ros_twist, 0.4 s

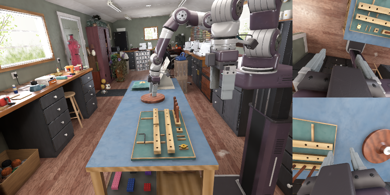R 514 -156 136, 16 -5 -99, 33 -94 10, 52. L 280 387 314, 0 0 -100, 0 -100 0, 94. Base. Camera 472 894 484, 8 -94 -34, -100 -6 -7

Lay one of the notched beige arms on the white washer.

right_twist: {linear: {x: -0.016, y: 0.267, z: -0.028}, angular: {x: -0.07, y: 0.19, z: 1.29}}
right_gripper: {position: 0.052}
left_twist: {linear: {x: 0.000, y: 0.001, z: 0.000}, angular: {x: 0.00, y: 0.00, z: 0.00}}
left_gripper: {position: 0.094}
cmd_vel: {linear: {x: 0.000, y: 0.000}, angular: {z: 0.000}}
